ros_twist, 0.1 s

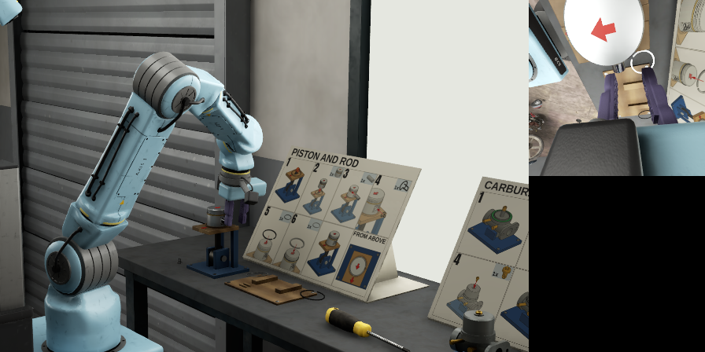R 420 -17 130, 0 17 -99, 100 -2 0, 28. Camera -719 -1497 563, 63 76 -18, 77 -64 1

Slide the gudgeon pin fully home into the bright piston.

twist: {linear: {x: 0.013, y: -0.012, z: -0.002}, angular: {x: 0.84, y: -0.04, z: 0.00}}
gripper: {position: 0.028}
